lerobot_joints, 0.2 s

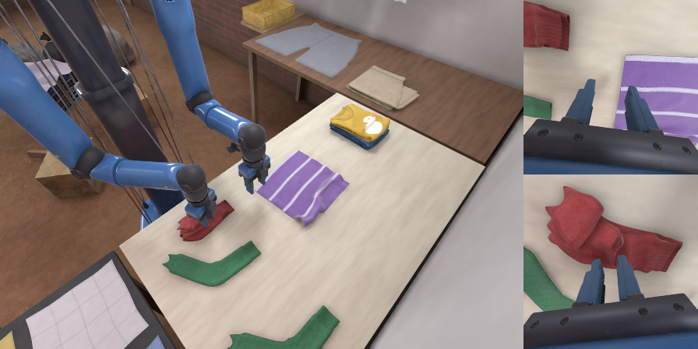R joints -33 3 96 0 -99 13, 393 -11 798, 0 0 -100, -35 94 0, 22. L joints -7 1 107 0 -108 6, 433 176 847, 0 0 -100, 0 100 0, 44. Torso joints 707. Base. Camera 833 -165 1566, -46 42 -78, 70 72 -2
{"right_j1.pos": -33.2, "right_j2.pos": 2.7, "right_j3.pos": 96.0, "right_j4.pos": -0.1, "right_j5.pos": -98.6, "right_j6.pos": 12.7, "right_grip.pos": 23, "left_j1.pos": -6.5, "left_j2.pos": 0.5, "left_j3.pos": 107.3, "left_j4.pos": -0.3, "left_j5.pos": -107.6, "left_j6.pos": 6.3, "left_grip.pos": 47, "t1.pos": 706.7, "forward.pos": 0.0, "left.pos": 0.0, "turn_left.pos": 0.0}

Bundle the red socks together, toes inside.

{"right_j1.pos": -32.7, "right_j2.pos": 2.6, "right_j3.pos": 99.2, "right_j4.pos": -0.1, "right_j5.pos": -101.8, "right_j6.pos": 18.7, "right_grip.pos": 33, "left_j1.pos": -6.5, "left_j2.pos": 0.5, "left_j3.pos": 107.3, "left_j4.pos": -0.3, "left_j5.pos": -107.6, "left_j6.pos": 6.3, "left_grip.pos": 47, "t1.pos": 706.7, "forward.pos": 0.0, "left.pos": -0.2, "turn_left.pos": 0.0}
